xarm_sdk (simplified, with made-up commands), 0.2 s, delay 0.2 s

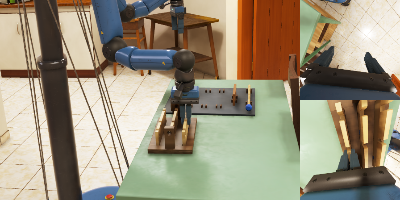R 305 -509 64, 1 4 -100, -92 39 0, 9. L 556 358 208, 0 0 -100, 0 100 0, 94. Base. Camera -169 -1976 705, 22 91 -34, 97 -25 -6
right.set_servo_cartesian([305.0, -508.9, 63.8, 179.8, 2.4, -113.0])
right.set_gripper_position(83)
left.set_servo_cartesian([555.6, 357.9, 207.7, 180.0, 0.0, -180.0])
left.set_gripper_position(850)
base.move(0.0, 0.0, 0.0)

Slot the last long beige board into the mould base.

right.set_servo_cartesian([303.9, -511.1, 59.9, 180.1, 0.6, -112.9])
right.set_gripper_position(2)
left.set_servo_cartesian([555.5, 358.2, 207.6, 180.0, 0.0, -180.0])
base.move(0.0, -0.1, 0.0)
